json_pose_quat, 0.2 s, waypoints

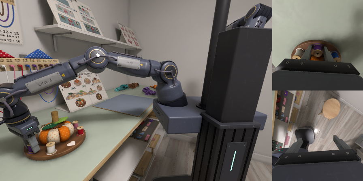R 407 -367 372, 0 0 -100, 0 -100 0, 110. L -110 769 40, 15 -9 -98, 53 85 0, 41. Base. Camera -573 421 378, 97 -12 -23, -11 -99 3
{"right": {"position": [0.407, -0.367, 0.372], "rotation": [0.000, 1.000, 0.000, -0.001], "gripper": 0.110}, "left": {"position": [-0.110, 0.769, 0.040], "rotation": [0.084, 0.275, 0.957, -0.024], "gripper": 0.041}, "base": [0.000, 0.000, 0.000]}

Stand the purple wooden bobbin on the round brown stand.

{"left": {"position": [-0.109, 0.769, 0.041]}}
